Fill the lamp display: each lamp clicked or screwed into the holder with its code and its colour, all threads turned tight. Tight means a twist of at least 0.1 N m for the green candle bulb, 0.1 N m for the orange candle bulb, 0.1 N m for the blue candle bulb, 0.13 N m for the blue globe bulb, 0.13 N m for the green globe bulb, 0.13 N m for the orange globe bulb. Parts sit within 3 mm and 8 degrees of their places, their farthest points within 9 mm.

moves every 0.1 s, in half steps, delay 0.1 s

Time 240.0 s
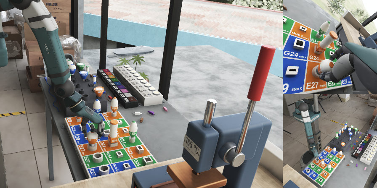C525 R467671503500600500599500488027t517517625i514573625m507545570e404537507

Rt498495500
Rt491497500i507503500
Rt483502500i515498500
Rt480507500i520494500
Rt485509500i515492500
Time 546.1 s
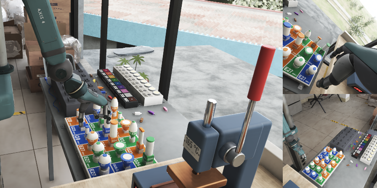C525 R471630463501600500594499535054t515499624i515594625m506543574e415495438

R485494494500500500500
hold
hold
R500500500
hold
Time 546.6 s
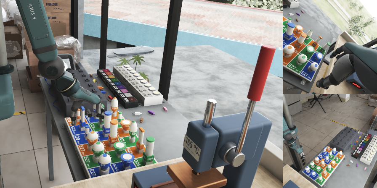C525 R468629462501600500594499535054t515499624i515594625m506543574e413494438

hold
hold
hold
hold
hold
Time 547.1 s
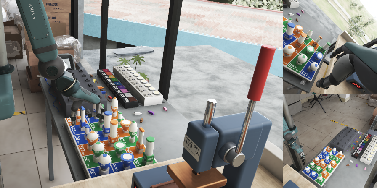C525 R468629462501600500594500535054t515499624i515594625m506543574e413494438

hold
hold
hold
hold
hold
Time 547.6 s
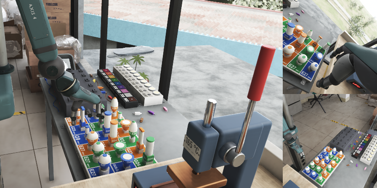C525 R468629462501600500594500535054t515499624i515594625m506543574e413494438

done
